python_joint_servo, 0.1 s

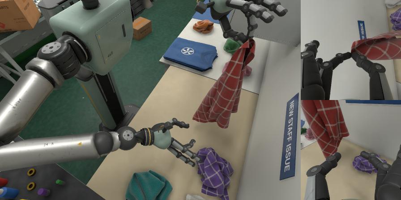R joints 94 80 -116 128 2 -9 168, 570 -190 1026, 72 62 -31, 65 -76 1, 45, tips 0 -32 145, 23 103 129, 0 30 146, -23 103 129. L joints 124 33 -81 110 -65 -15 142, 613 -7 1338, 78 -45 -43, -37 22 -90, 0, tips 0 11 144, 23 -77 145, 0 -6 144, -23 -77 145. Torso joints 708. Base. Camera 590 -463 1592, -32 49 -81, 87 49 -4
right.servo_j([1.632, 1.402, -2.025, 2.240, 0.031, -0.157, 2.938])
right.gripper.move(0.045)
right.move_thumb(0.000, -0.032, 0.145)
right.move_index(0.023, 0.103, 0.129)
right.move_middle(0.000, 0.030, 0.146)
right.move_ring(-0.023, 0.103, 0.129)
left.servo_j([2.159, 0.584, -1.415, 1.914, -1.133, -0.257, 2.473])
left.gripper.move(0.000)
left.move_thumb(0.000, 0.011, 0.144)
left.move_index(0.023, -0.077, 0.145)
left.move_middle(0.000, -0.006, 0.144)
left.move_ring(-0.023, -0.077, 0.145)
torso.move(0.708)
base.move(0.000, 0.000, 0.000)

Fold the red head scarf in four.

right.servo_j([1.620, 1.360, -2.015, 2.244, 0.041, -0.199, 2.946])
right.move_middle(0.000, 0.030, 0.147)
left.move_thumb(0.000, 0.002, 0.140)
left.move_index(0.023, -0.077, 0.146)
left.move_middle(0.000, 0.005, 0.139)
